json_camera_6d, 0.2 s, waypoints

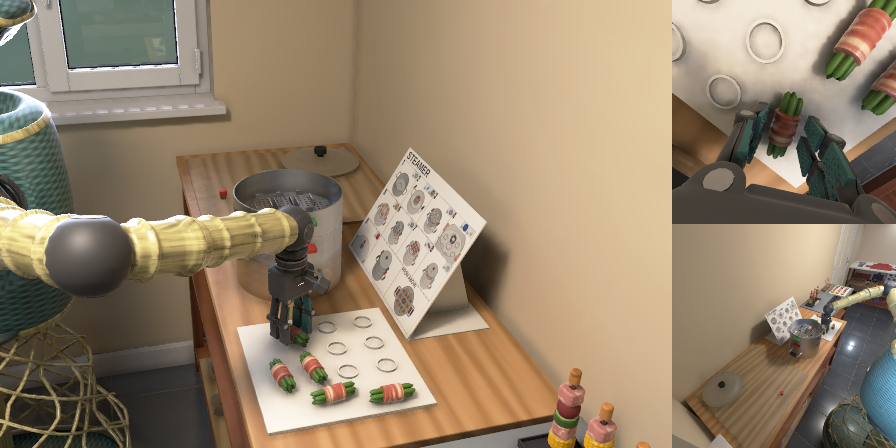R -92 213 1532, -3 89 45, -71 30 -63, 48. Base. Camera 927, 3 -89 -45
{"arm": {"position": [-0.092, 0.213, 1.532], "rotation": [0.702, 0.340, -0.626, -0.712, 0.302, -0.634], "gripper": 0.048}, "base": [0.000, 0.000, 0.000]}

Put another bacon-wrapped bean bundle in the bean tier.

{"arm": {"position": [-0.092, 0.212, 1.533], "rotation": [0.702, 0.340, -0.626, -0.712, 0.303, -0.634], "gripper": 0.029}, "base": [0.000, 0.000, 0.000]}
